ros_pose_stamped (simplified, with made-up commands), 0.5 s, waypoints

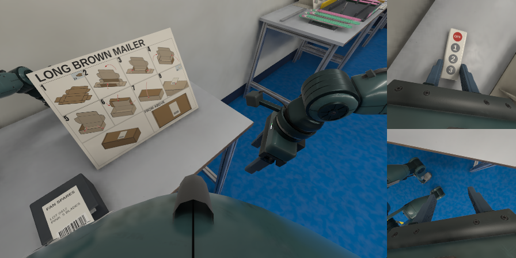R 334 -149 128, 10 25 -96, 92 -39 -1, 69. L 627 449 19, 42 -21 -88, -44 -90 0, 37. Base. Head 0 50. Camera 106 0 500, 64 0 -77, 0 -100 0
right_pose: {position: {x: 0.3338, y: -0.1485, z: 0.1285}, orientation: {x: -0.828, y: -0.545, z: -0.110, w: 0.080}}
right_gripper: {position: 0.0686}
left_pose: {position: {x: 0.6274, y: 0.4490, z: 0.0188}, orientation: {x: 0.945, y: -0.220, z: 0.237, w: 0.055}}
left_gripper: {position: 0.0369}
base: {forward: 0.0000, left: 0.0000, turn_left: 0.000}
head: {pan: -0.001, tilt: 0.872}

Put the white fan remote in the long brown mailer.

right_pose: {position: {x: 0.3339, y: -0.1483, z: 0.1283}, orientation: {x: -0.828, y: -0.545, z: -0.110, w: 0.079}}
left_pose: {position: {x: 0.6182, y: 0.4317, z: 0.1208}, orientation: {x: 0.936, y: -0.254, z: 0.236, w: 0.067}}
left_gripper: {position: 0.0218}
base: {forward: -0.0001, left: 0.0002, turn_left: 0.000}
